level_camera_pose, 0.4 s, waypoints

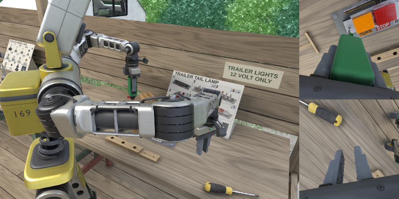R 209 510 624, 1 100 -1, -87 0 -50, 19. L -78 455 1059, 0 100 0, 41 0 -91, 42. Base. Camera 1514, 1 44 90, 100 -3 0
R552627406501600499413500450019 L480614515500600500541500409042 B500500500

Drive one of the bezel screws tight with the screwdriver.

L480616514500600500541500409001
